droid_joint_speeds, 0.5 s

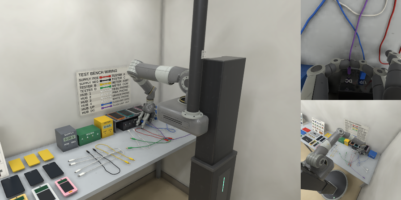R joints -12 85 -54 81 -82 -65 38, 639 -228 27, 5 1 -100, -7 100 0, 0, tips 0 -15 158, 30 106 170, 0 5 161, -30 105 171. Torso joints 877. Base. Camera -559 854 721, 71 -64 -30, -67 -74 1

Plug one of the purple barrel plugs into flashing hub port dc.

[-0.01, -0.02, -0.01, -0.01, -0.02, -0.02, 0.04, 1.00, 0.000, 0.000, 0.000, 0.000, 0.012, -0.006, 0.000, 0.000, 0.000, 0.000, 0.010, -0.006, 0.000, 0.000, 0.000, 0.000]
